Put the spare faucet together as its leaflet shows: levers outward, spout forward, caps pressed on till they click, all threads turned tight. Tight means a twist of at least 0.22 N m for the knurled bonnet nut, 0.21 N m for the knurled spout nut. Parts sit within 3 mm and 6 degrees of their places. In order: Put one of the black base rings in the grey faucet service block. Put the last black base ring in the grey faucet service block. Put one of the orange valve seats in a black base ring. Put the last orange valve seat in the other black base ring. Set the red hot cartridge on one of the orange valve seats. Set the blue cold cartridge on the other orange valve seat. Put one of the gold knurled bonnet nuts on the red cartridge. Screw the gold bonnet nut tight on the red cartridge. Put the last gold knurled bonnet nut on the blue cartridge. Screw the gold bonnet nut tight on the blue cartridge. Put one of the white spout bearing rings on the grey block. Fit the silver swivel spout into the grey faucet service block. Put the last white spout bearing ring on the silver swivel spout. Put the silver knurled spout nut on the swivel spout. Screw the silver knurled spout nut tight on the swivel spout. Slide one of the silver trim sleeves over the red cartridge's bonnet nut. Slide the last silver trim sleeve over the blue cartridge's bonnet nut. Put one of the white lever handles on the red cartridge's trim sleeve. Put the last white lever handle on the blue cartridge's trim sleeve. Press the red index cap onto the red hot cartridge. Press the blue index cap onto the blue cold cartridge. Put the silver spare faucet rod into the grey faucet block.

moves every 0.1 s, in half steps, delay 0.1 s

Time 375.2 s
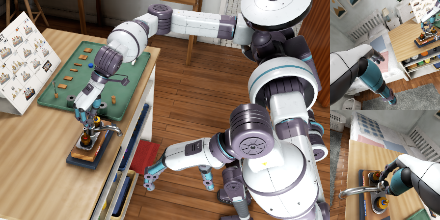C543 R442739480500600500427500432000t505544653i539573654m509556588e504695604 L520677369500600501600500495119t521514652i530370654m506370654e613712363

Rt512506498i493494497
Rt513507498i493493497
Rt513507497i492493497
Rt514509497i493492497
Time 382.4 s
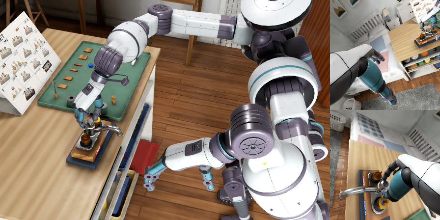C543 R441739480500600500427500432013t509535653i536582654m509556588e504695604 L520677369500600501600500495119t521514652i530370654m506370654e613712363

Rt500511499i501490499
Rt508512499i494488498
Rt510512499i493488497
Rt510507500i494492498
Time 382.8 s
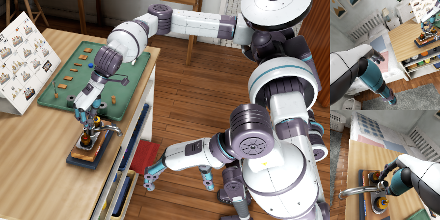C543 R441739480500600500427500432000t505545653i540573654m509556588e504695604 L520677369500600501600500495119t521514652i530370654m506370654e613712363

Rt511506499i495493497
Rt512506499i494493497
Rt513506498i493493496
Rt514507498i492493497
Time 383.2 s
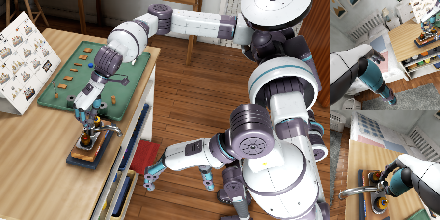C543 R441739480500600500427500432003t507542653i537575655m509556588e504695604 L520677369500600501600500495119t521514652i530370654m506370654e613712363

Rt514508497i492492496
Rt514510497i493491497
Rt512511497i495490497
Ri497489497
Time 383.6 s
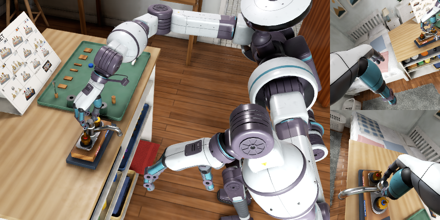C543 R441739480500600500427500432010t518537653i527580654m509556588e504695604 L520677369500600501600500495119t521514652i530370654m506370654e613712363

Rt502498499i497502500
Rt501495499i499505500
Rt498496499i501505500
Rt492499500i507502500
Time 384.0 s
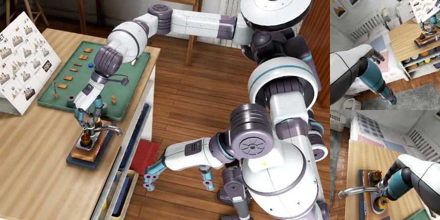C543 R441739480500600500427500432015t522534653i523583655m509556588e504695604 L520677369500600501600500495119t521514652i530370654m506370654e613712363

Rt486504500i514497500
Rt483508500i517492500
Rt487510500i512490500
Rt496510500i504490499
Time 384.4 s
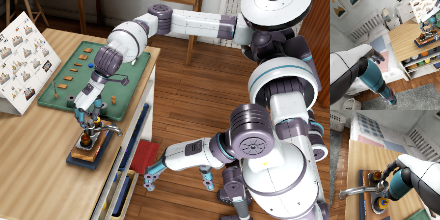C543 R441739480500600500427500432010t506537653i539580655m509556588e504695604 L520677369500600501600500495119t521514652i530370654m506370654e613712363

Rt505512500i496489498
Rt510512499i493488497
Rt510507500i494492498
Rt511506499
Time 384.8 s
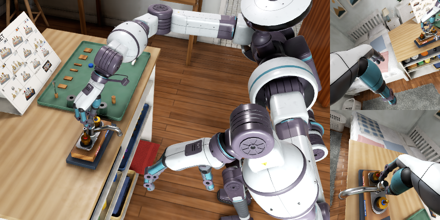C543 R442739480500600500427500432000t505545653i539573655m509556588e504695604 L520677369500600501600500495119t521514652i530370654m506370654e613712363

Ri495493497
Rt512506498i494493496
Rt513507497i492494496
Rt514507497i492493496
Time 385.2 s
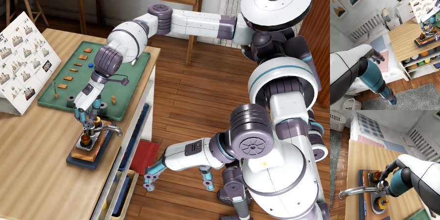C543 R441739480500600500427500432004t508541653i536576654m509556588e504695604 L520677369500600501600500495119t521514652i530370654m506370654e613712363

Rt514509497i492492497
Rt513510497i494491497
Rt511511497i496490497
Rt505499500i497502500
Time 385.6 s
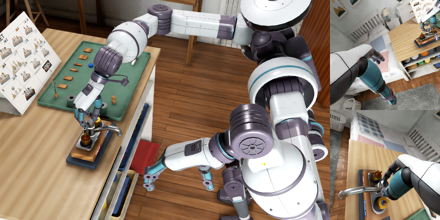C543 R441740480500600500427500432010t519537653i526580654m509556588e504695604 L520677369500600501600500495119t521514652i530370654m506370654e613712363

Rt502496499i499505500
R502498498i500505500
Rt495498500i504503500
Rt488501500i511499500
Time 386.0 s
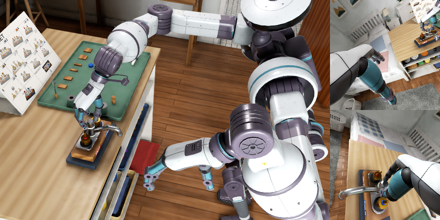C543 R442739480500600500427500432016t522533652i524584654m509556588e504695604 L520677369500600501600500495119t521514652i530370654m506370654e613712363

Rt483506500i516494500
Rt484509500i515491500
Rt492510500i507491500
Rt502511500i499489499
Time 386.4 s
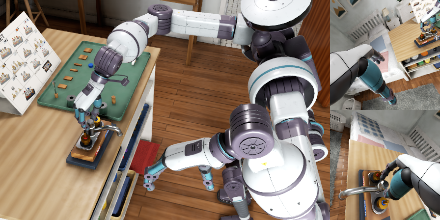C543 R441739480500600500427500432008t503539653i541578655m509556588e504695604 L520677369500600501600500495119t521514652i530370654m506370654e613712363

Rt509513499i494488497
Rt511508500i494491498
Rt511507500
R500500500t511506499i495493497
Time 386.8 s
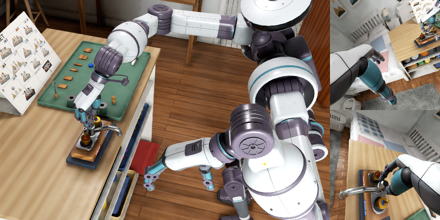C543 R441739480500600500427500432000t505545653i539573655m509556588e504695604 L520677369500600501600500495119t521514652i530370654m506370654e613712363

Rt511506499i494493497
Rt513506497i493493496
Rt513507497i492493496
Rt514508497i492493497
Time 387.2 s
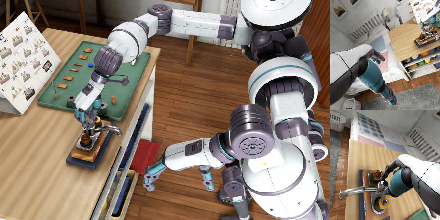C543 R441739480500600500427500432005t510540653i534577655m509556588e504695604 L520677369500600501600500495119t521514652i530370654m506370654e613712363

Rt514510497i493492497
Ri494490497
Rt506500500i495501500
Rt504498500i498503500
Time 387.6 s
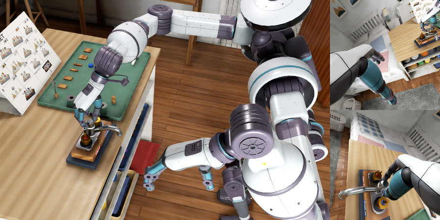C543 R441739480500600500427500432011t519536653i524581654m509556588e504695604 L520677369500600501600500495119t521514652i530370654m506370654e613712363

Rt502496500i500505500
Rt499497499i503503499
Rt492500500i509500500
Rt485505500i515495500
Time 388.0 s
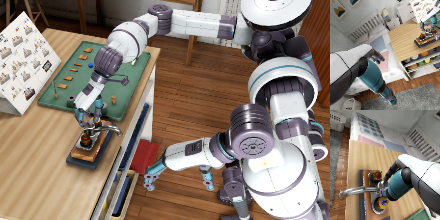C543 R442739480500600500427500432017t520533653i525585654m509556588e504695604 L520677369500600501600500495119t521514652i530370654m506370654e613712363

Rt483509500i516492500
Rt488510500i510491500
Rt498510499i502491499
Rt507512499i496489498
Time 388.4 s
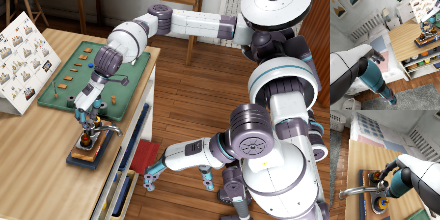C543 R441739480500600500427500432005t502541653i542577654m509556588e504695604 L520677369500600501600500495119t521514652i530370654m506370654e613712363

Rt510512499i493488497
Rt511507500i495492498
Rt511506499i495493497
Rt512506499i494493497
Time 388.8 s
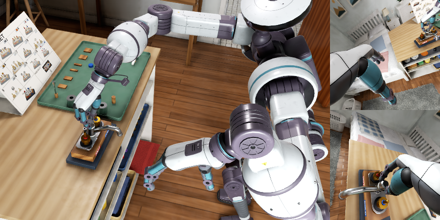C543 R441739480500600500427500432000t505544653i539574655m509556588e504695604 L520677369500600501600500495119t521514652i530370654m506370654e613712363

Rt513506498i493493497
Rt513507498i492493497
Rt513508497i492492497
Rt512510496i492491496
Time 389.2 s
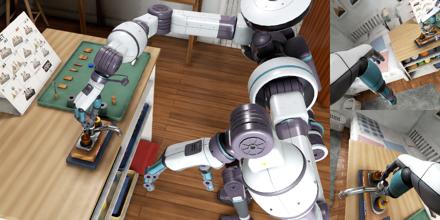C543 R441739480500600500427500432007t512539653i533578655m509556588e504695604 L520677369500600501600500495119t521514652i530370654m506370654e613712363

Rt512511496i494490496
hold
Rt503499500i497502500
Rt501496500i499505500
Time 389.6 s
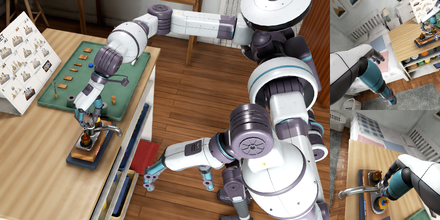C543 R441740481500600500427500432011t521537653i524580654m509556588e504696604 L520677369500600501600500495119t521514652i530370654m506370654e613712363

Rt499496500i500505500
Rt494498500i506503500
Rt487502499i513498500
Rt483507500i517493500
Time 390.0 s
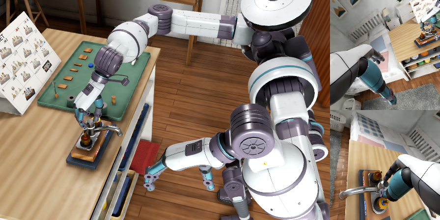C543 R442739480500600500427500432017t518533653i526585654m509556588e504695604 L520677369500600501600500495119t521514652i530370654m506370654e613712363

Rt485509500i514491500
Rt494510500i505491500
Rt504512499i498489498
Rt510513499i493488497
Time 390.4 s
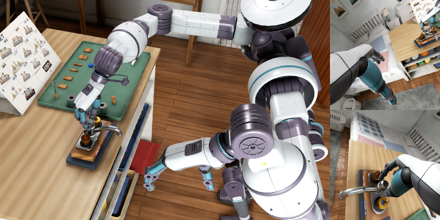C543 R441739480500600500427500432003t502542653i542575654m509556588e504695604 L520677369500600501600500495119t521514652i530370654m506370654e613712363

Rt511508500
Rt510506500i494493498
Rt511506499
Rt512506498i494493497
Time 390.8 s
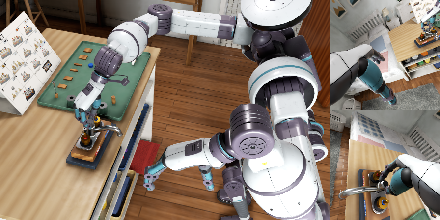C543 R441739480500600500427500432001t506544653i538574655m509556588e504695604 L520677369500600501600500495119t521514652i530370654m506370654e613712363

Rt513506498i493493497
Rt514507497i492493496
Rt514509497i492492496
Rt513510497i493491497
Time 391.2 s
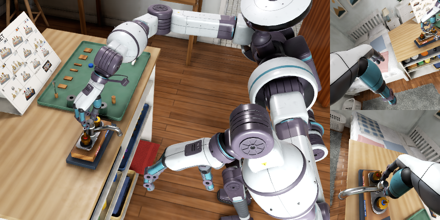C543 R441740480500600500427500432008t513539653i531578655m509556588e504695604 L520677369500600501600500495119t521514652i530370654m506370654e613712363

Rt511511497i495490497
Rt505499500i496501500
Rt503497500i499504500
Rt501496499i500505500
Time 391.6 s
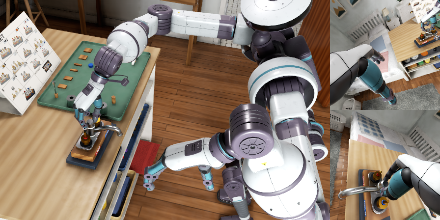C543 R441740480500600500427500432012t521536653i523581654m509556588e504695604 L520677369500600501600500495119t521514652i530370654m506370654e613712363

Rt497497500i504503500
Rt490500500i510500500
R500502500t483505500i515495500
Rt483510500i515491500
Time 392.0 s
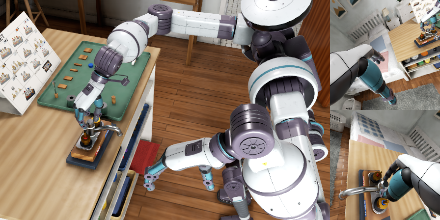C543 R442739480500600500427500432016t515533653i530584655m509556588e504695604 L520677369500600501600500495119t521514652i530370654m506370654e613712363

Rt490510499i509491499
Rt500511499i501490498
Rt508512499i495489498
Rt510511499i494489497
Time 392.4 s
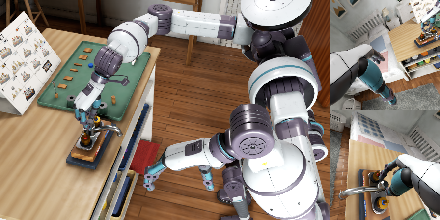C543 R442739480500600500427500432000t503544653i541573653m509556588e504695604 L520677369500600501600500495119t521514652i530370654m506370654e613712363

Rt511507500i495493498
Rt511506499i495493497
Rt512506499i494494497
Rt513506498i493494497
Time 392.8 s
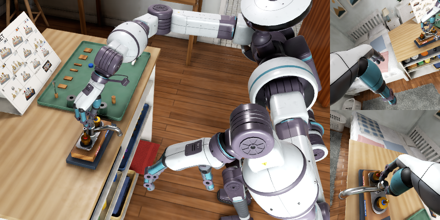C543 R441739480500600500427500432001t507543653i538574654m509556588e504695604 L520677369500600501600500495119t521514652i530370654m506370654e613712363

Rt513507498i492493497
Rt514508497i492493497
Rt514509497i493491497
Rt513511497i494490497
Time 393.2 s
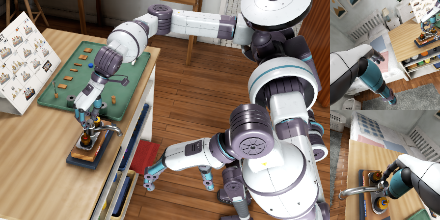C543 R441740480500600500427500432009t513538653i529579655m509556588e504695604 L520677369500600501600500495119t521514652i530370654m506370654e613712363

Rt511512497
Rt504499500i497502500
Rt502496499i500505500
Rt499496499i502504500
